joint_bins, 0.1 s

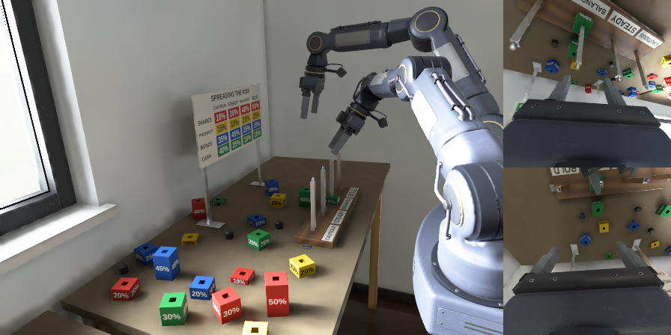R joints 10 30 10 62 -24 79 -7, 578 -331 324, 17 2 -99, -11 99 0, 110. L joints -65 81 -15 33 -29 82 90, 472 -278 218, 49 25 -83, -45 89 0, 63. Torso joints 535. Base. Camera 103 771 493, 53 -80 -29, -84 -53 -6

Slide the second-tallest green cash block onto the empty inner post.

128 128 128 128 128 128 128 255 132 123 125 136 129 129 136 146 128 128 128 128
